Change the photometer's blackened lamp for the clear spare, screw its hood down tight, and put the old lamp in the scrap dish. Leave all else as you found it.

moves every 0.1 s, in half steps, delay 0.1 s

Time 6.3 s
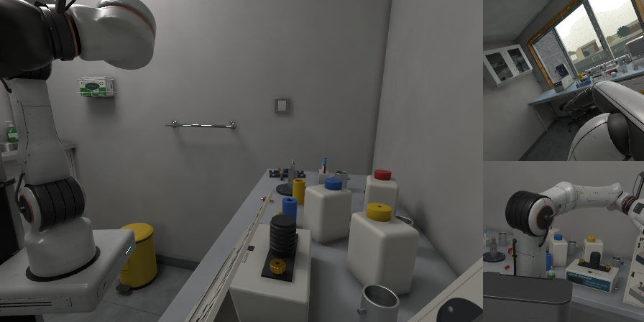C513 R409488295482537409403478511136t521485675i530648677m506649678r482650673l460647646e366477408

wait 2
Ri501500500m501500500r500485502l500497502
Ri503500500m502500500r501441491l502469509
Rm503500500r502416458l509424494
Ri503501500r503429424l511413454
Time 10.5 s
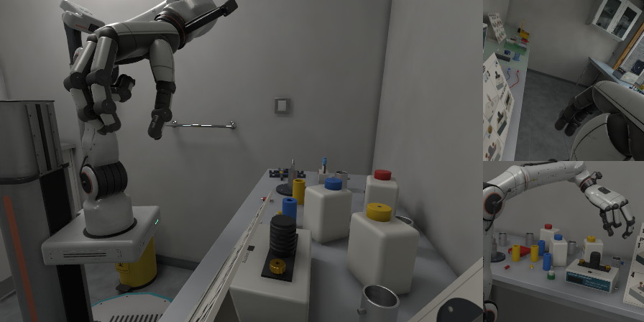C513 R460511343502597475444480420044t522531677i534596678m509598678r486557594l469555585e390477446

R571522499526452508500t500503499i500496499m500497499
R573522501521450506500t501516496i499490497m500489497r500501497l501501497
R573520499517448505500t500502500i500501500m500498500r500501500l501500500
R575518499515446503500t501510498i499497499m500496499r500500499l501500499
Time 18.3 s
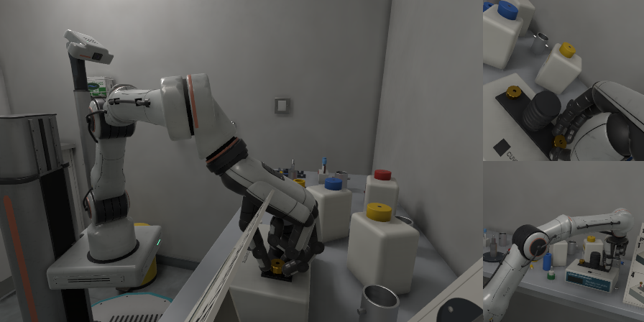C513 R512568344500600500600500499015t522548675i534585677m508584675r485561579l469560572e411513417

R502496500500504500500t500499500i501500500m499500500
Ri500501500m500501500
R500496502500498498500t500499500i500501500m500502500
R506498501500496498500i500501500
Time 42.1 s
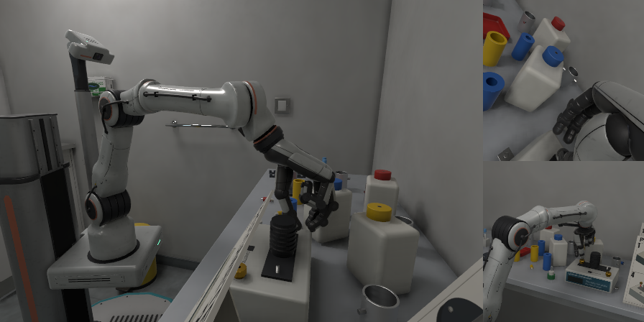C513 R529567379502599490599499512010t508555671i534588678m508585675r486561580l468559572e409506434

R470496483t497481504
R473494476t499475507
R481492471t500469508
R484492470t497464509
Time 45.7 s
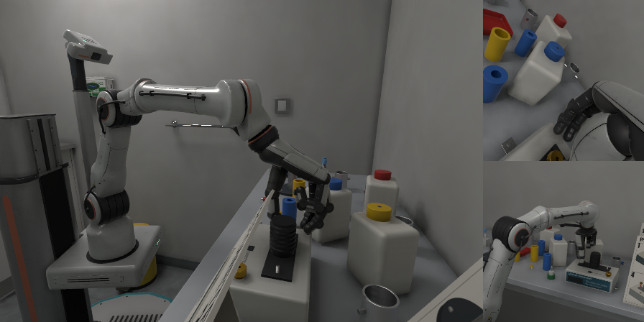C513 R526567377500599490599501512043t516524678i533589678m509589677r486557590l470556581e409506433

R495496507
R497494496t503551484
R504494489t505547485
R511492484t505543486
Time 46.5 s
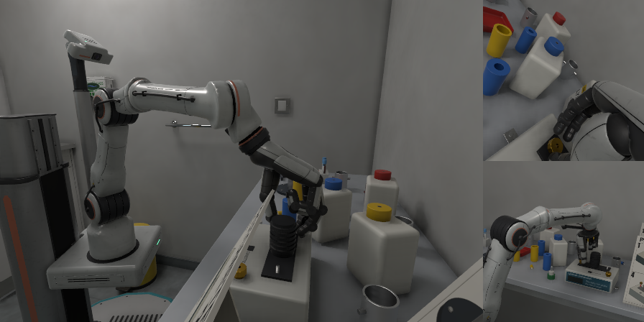C513 R524567372502599490599499512005t514562670i533589678m509589677r486557590l470556581e409506432

R531500501t507512495
R525498506t502476509r500500502l500500502
R519498515t502469512r500500503
R512498522t501472509l500500502
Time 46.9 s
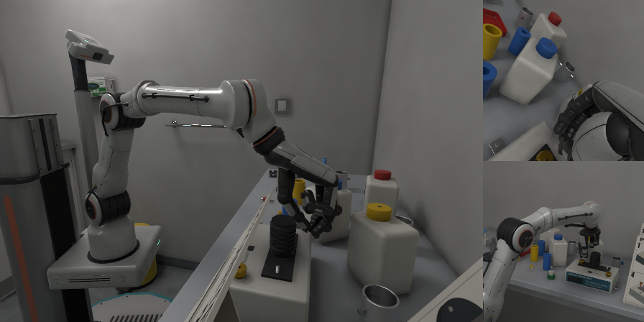C513 R531567373501599490599500513010t521557672i533589678m509589678r486557592l470556583e413509430

R501498526t501486504m500501500
R489496526t501493502l501500501
R477498520t501493502
R470500514t502491502
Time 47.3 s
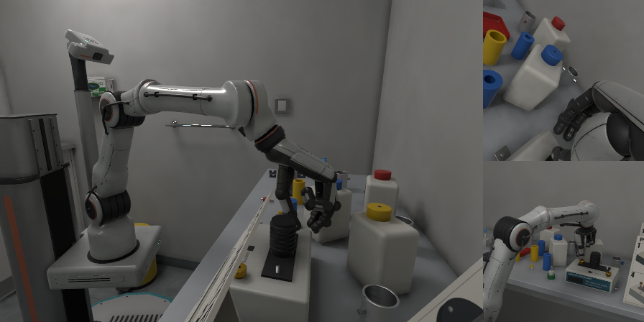C513 R530567378502599489599499513016t521552674i533589678m509590678r486557593l470556584e410507433

R467500500t501487503
R471500487t500483504
R478502478t497481504
R487504472t492481504
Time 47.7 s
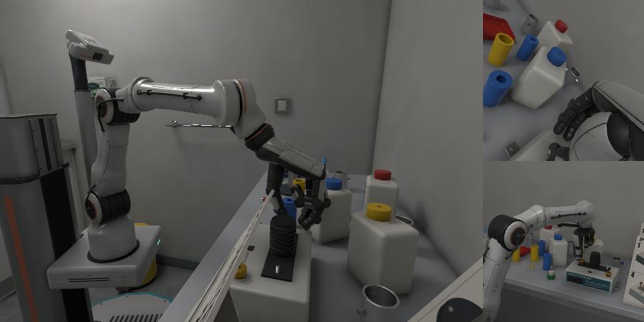C513 R526566379503599490599499513017t530551675i533589678m509590678r486557593l470556584e407505434

R494506469t488482503
R500506467t485489502
R510502474t486501499
R515498483t493506499
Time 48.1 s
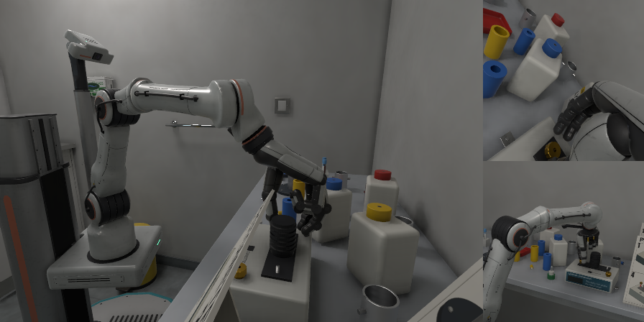C513 R526567372502599490599499513037t517531678i533589678m509590678r486557593l470556584e409507431

R519498494t502510498
R521498504t506510499
R519498517t506509499r500500501
R515498528t507509499
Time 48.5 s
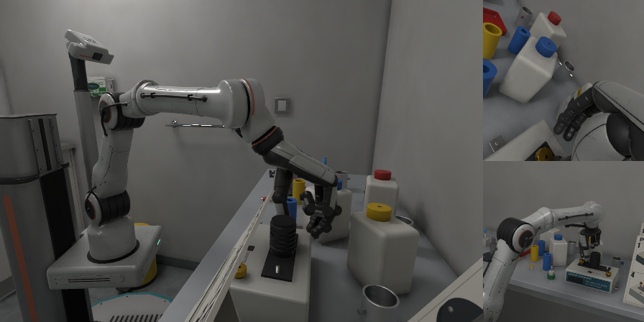C513 R530567372502599490599500513030t515538677i533589678m509590678r486557593l470556584e413509430

R504500532t509508499
R490500532t510504499
R476498527t511499501
R470498516t508494502
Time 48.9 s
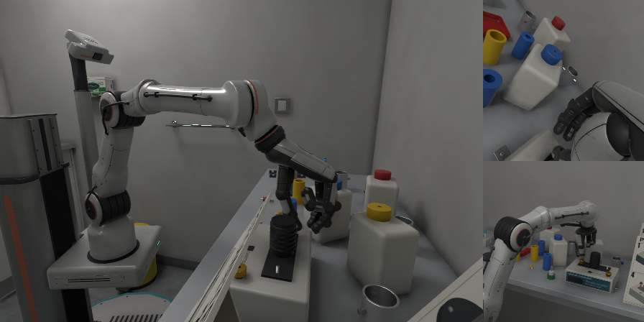C513 R530567378502599490599499513016t523552674i533589678m509590678r486557594l470556584e410507433

R470500501t504492502
R472500489t500489503
R480498481t496490502
R489498475t493489502
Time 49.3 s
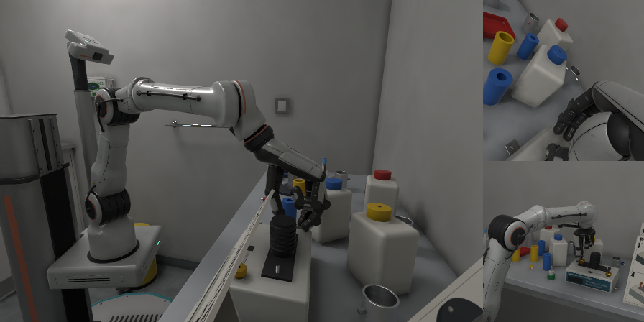C513 R525567378502599490599499513020t531548676i533589678m509590678r486557594l470556584e407505434

R486500476t490490502
R474498480t487491502
R475498486t486497500
R487498496t491502499
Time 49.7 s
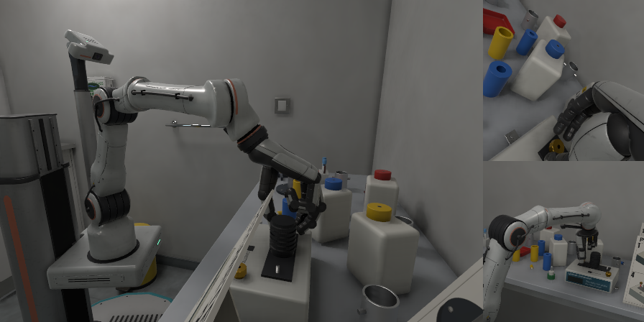C513 R521566374502599490599499513031t522537678i533589678m509590678r486557594l470556584e405505434

Rt498505499
Rt502506499
hold
R498498500500502500500
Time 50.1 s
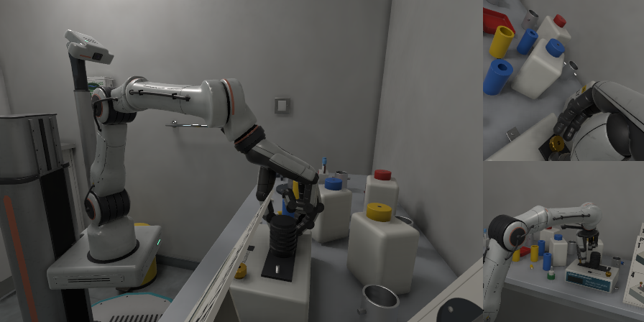C513 R521566374502599490599499513026t520542677i533589678m509590678r486557594l470556584e405505434

R498498500500504500500
hold
R498498502500498500500
R505500503500496500500
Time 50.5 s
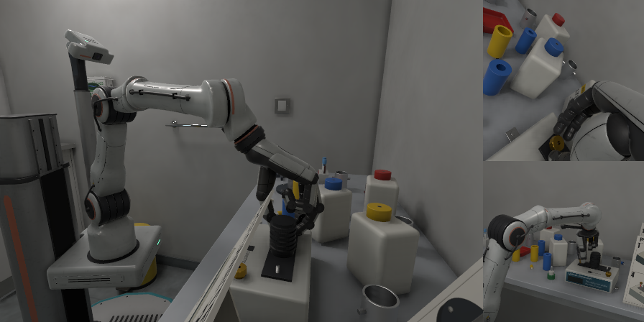C513 R521566374502599490599499512025t521543676i533589678m509590678r486557594l470556584e405505434

R515502503
R518502499500498498500
R519502491t500505499
R520502486t500509499
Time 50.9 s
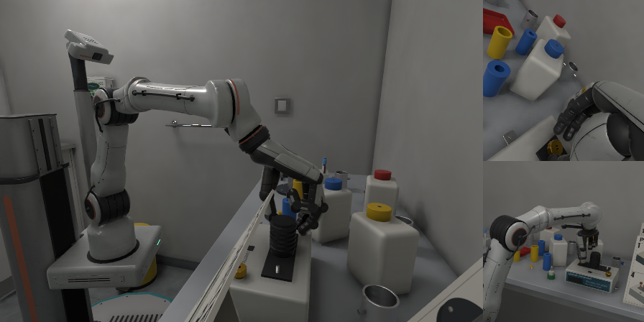C513 R524566373502599490599499513033t521535678i533589678m509590678r486557594l470556584e408506432

R522502488t501512498
R526502497t502513498
R528500509t504513498
R522498520t506512498
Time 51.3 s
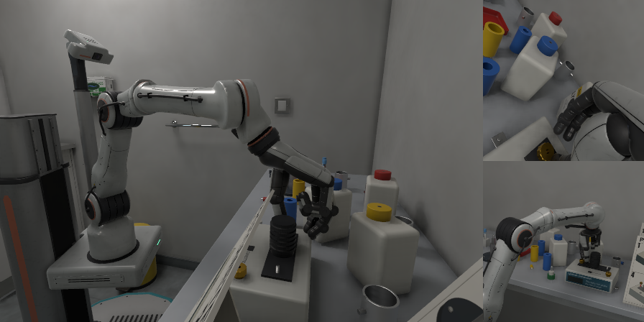C513 R529567372502599490599499514025t517543676i533589678m509590678r486557594l470556584e412508430

R516498530
R501500530t505502500
R489498528t503498501
R477496518t500495501
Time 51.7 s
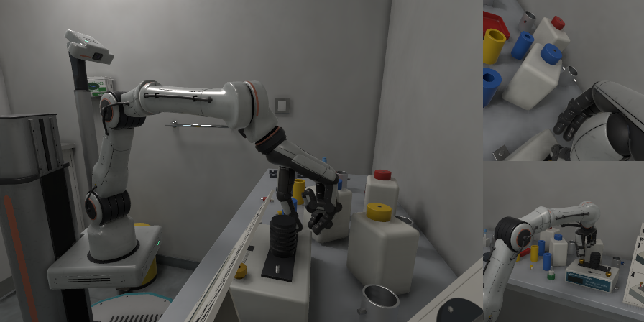C513 R531567378503599490599499514016t523552675i533589678m509590678r486557594l470556584e411507432

R472498511500500500500t499493501
R473498499t498490502
R476498488t497486503
R480498477t495485503
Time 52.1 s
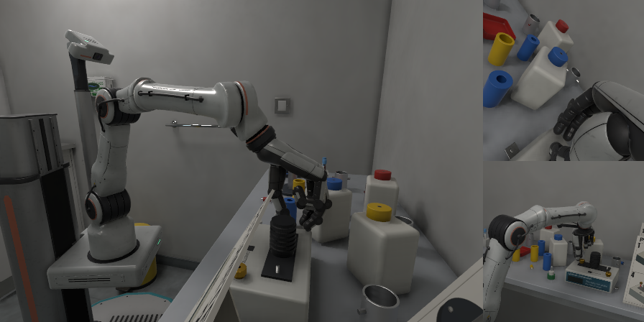C513 R526567379503599490599498514017t528552675i533589678m509590678r486557594l470556584e407505435

R489500474t491485503
R497500470t488485502
R500502467t484489501
R509502470t483500499
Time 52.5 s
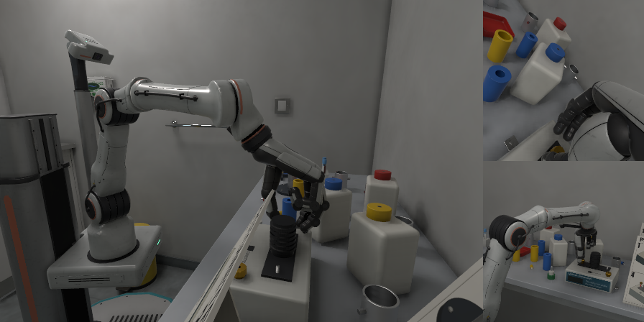C513 R524567374502599490599499513038t523530678i533589678m509590678r486557594l470556584e408506433

R519500482t490507499
R523498494t497507499
R523498506t505507499
R519498517t507507499
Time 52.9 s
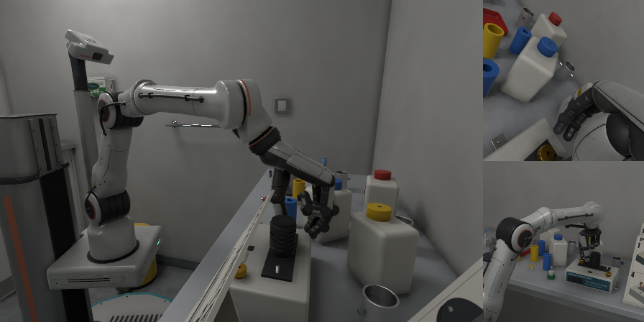C513 R529567372502599490599499514030t513538677i533589678m509590678r486557594l470556584e412508430

R513498524t509506500
R502498532t511506500
R488500535t512503500
R476500527t512498501
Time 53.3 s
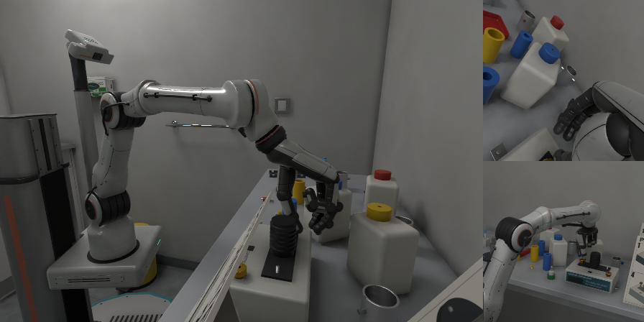C513 R531567377502599490599499514017t520551675i533589678m509590678r486557594l470556584e411507432

R470500514t508494502
R469500499t504492502
R473498487t500491502
R482498481t496491502
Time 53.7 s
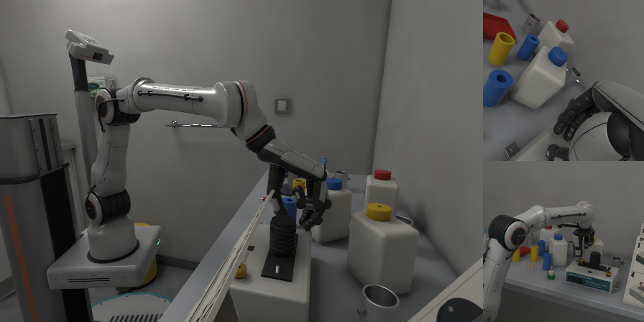C513 R526567379503599490599499514021t531547676i533589678m509590678r486557594l470556584e407505434

R490498477t492492502
R497500474t490493502
R501500469t488494501
R507502470t486499500
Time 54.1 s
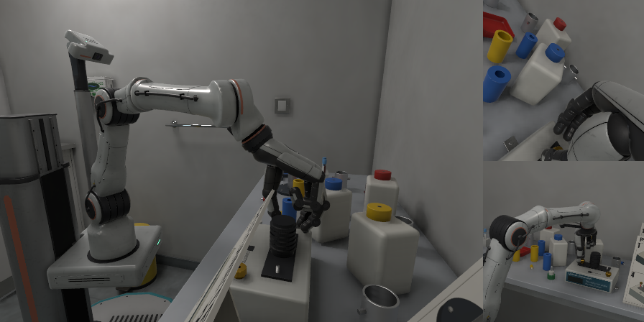C513 R525566376502600490599499513033t533535678i533589678m509590678r486557594l470556584e407506433

R518502476t485507498
R525500491t488513497
R525498506t494514497
R522498518t499511498
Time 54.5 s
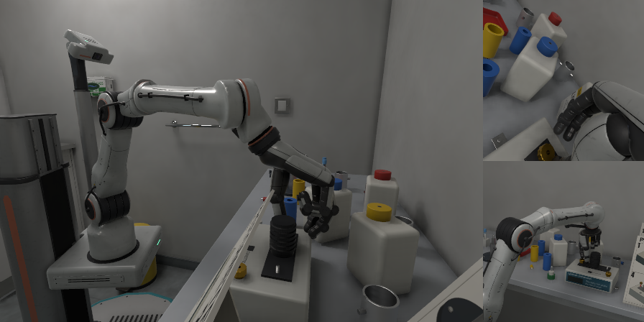C513 R528567372502599490599499514030t514538677i533589678m509590678r486557594l470556584e411508430

R515498526t503508499
R501498528t506504500
R487498529t507501501
R477498520t507497501
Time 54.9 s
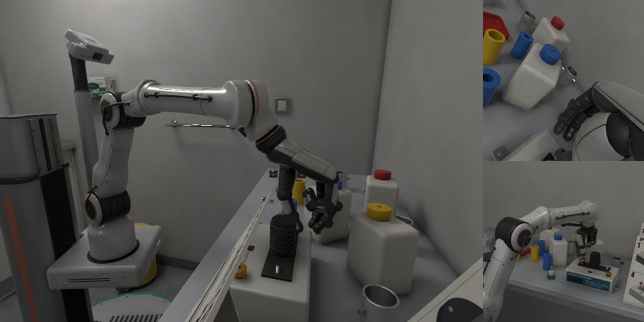C513 R531567377502599490599499514017t514551674i533589678m509590678r486557594l470556584e412508431

R472500511t507494502
R469500499t506490503
R472500489t504486504
R478500480t500481504
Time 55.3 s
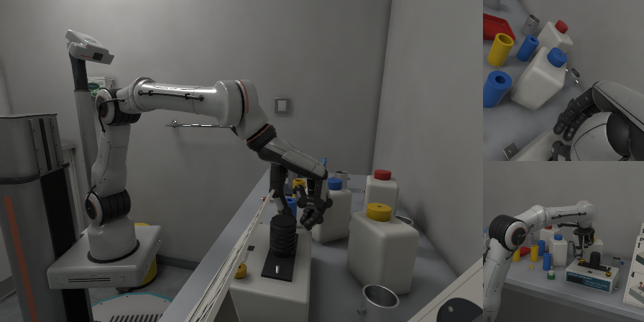C513 R526566379503599490599498514013t528555674i533589678m509590678r486557594l470556584e407505435

R487502474t495481504
R493504475t490482503
Rt487485503
Rt486492501
